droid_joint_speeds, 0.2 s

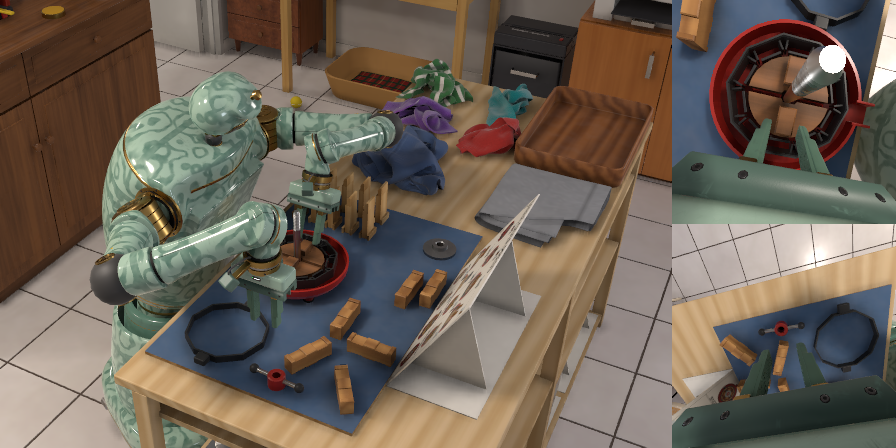R joints 143 61 -94 93 -132 146 66, 536 -371 192, 0 0 -100, -100 0 0, 35. L joints 113 28 -71 128 -113 103 -20, 409 16 89, 0 -33 -94, -100 0 0, 35. Torso joints 117. Base. Camera 1235 -1454 1297, -37 73 -57, 89 46 1

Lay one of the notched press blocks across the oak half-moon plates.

[0.00, 0.01, 0.00, 0.00, 0.00, 0.00, 0.00, 0.68, 0.27, -0.02, -0.05, -0.19, 0.08, 0.28, 0.01, 0.68, 0.000, 0.000, 0.000, 0.00]
